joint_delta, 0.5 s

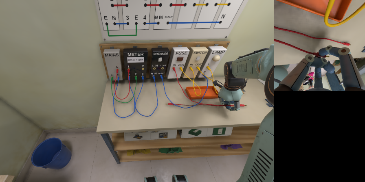R joints 29 19 95 -17 52 87, 415 -315 35, -9 -33 -94, -24 -91 34, 18, tips 0 29 102, 10 1 132, -12 1 132. Torso joints 106. Base. Camera 75 205 535, 70 -4 -72, -6 -100 0

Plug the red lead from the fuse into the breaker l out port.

R449396548522506342485t500500500i488500492m512498492
